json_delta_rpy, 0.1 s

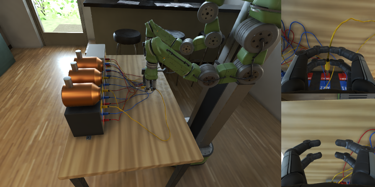R 388 -377 100, 0 0 -100, -2 100 0, 34, tips 19 -25 131, 18 25 131, -18 25 131, -18 -25 131. L 468 95 148, 2 0 -100, -2 100 0, 0, tips 18 8 131, 18 -4 130, -18 -12 129, -18 11 129. Base. Camera 627 722 672, -14 -74 -66, -99 13 6

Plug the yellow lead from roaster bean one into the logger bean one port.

{"right": {"position": {"x": -0.1, "y": 0.4, "z": 0.2}}, "left": {"position": {"x": -0.2, "y": 0.5, "z": 0.1}}, "base": {"forward": 1.0, "left": -1.8, "turn_left": 0.0}}
